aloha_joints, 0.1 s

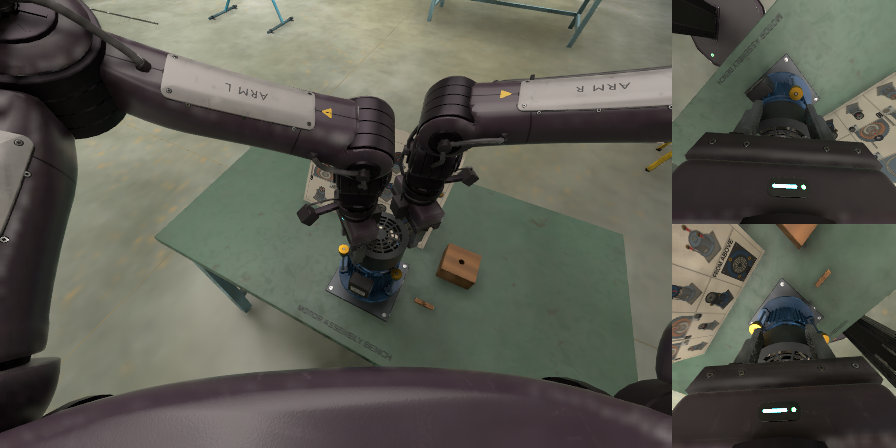R joints 114 38 -120 113 -70 12 56, 441 -166 1001, 0 -1 -100, -97 -26 0, 61. L joints 111 3 -112 98 -67 18 111, 408 -46 1002, -1 1 -100, 96 26 -1, 61. Torso joints 784. Base. Camera 129 -4 1484, 57 -2 -82, -3 -100 0
[1.939, 0.046, -1.951, 1.719, -1.166, 0.317, 1.931, 0.55, 1.997, 0.671, -2.091, 1.970, -1.228, 0.202, 0.984, 0.55, 0.784, 0.000, 0.000, 0.000]

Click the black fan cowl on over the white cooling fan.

[1.919, 0.041, -1.960, 1.712, -1.144, 0.289, 1.932, 0.55, 1.978, 0.660, -2.103, 1.966, -1.198, 0.189, 0.990, 0.55, 0.785, 0.000, 0.000, 0.000]
